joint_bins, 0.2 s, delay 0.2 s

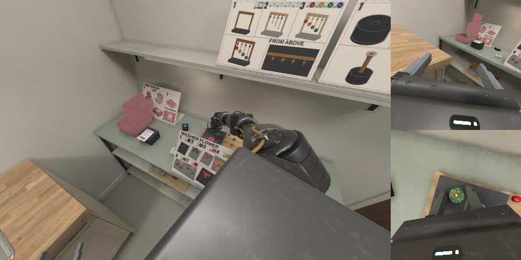R joints 38 50 -56 31 -28 -14 -80, 521 -741 49, 35 -38 -86, -73 -68 0, 46. L joints 15 51 -75 93 38 14 -136, 489 256 162, 82 -58 -7, -58 -81 -5, 110. Torso joints 946. Base. Head -48 45. Camera 104 -61 824, 47 -53 -71, -74 -67 0

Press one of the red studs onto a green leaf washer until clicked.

118 146 132 165 123 117 139 102 128 128 128 128 128 128 128 255 128 128 128 128 128 128
